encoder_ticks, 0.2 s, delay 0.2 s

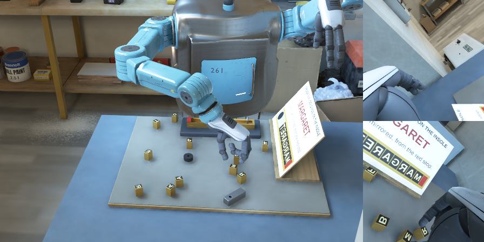R joints 108 23 -90 65 107 -59 -24, 656 -72 70, 0 0 -100, 47 88 0, 17, tips 15 24 124, 15 69 125, 6 43 74. L joints 141 21 -90 61 90 -90 40, 627 149 347, 0 0 -100, -100 0 0, 96, tips 15 12 123, 21 -106 124, 4 -106 125. Torso joints 188. Camera 1634 -278 816, -84 6 -53, 9 100 -3
3281,2314,1026,2787,3264,1376,1777,17,15,24,124,15,69,125,6,43,74,3656,2284,1023,2737,3076,1021,2501,96,15,12,123,21,-106,124,4,-106,125,188

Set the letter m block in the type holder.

3251,2320,1018,2809,3236,1410,1796,11,15,29,124,15,65,125,6,43,74,3656,2284,1023,2737,3076,1021,2501,96,15,12,123,21,-106,124,4,-106,125,187
